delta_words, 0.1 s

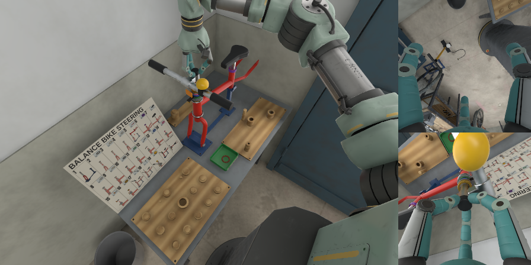R -28 449 565, 0 100 0, -99 0 13, 19, tips 0 -17 146, 17 6 146, -13 12 146. L -306 303 -157, 0 100 0, 57 0 82, 142, tips 0 82 147, 71 -41 147, -71 -41 147. Base. Camera 897, -3 82 57, 100 3 0

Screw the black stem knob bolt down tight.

R right 1 tipaway 0 close 14t500514493i480492490m516485489 L right 0 tipaway 0 B500500500
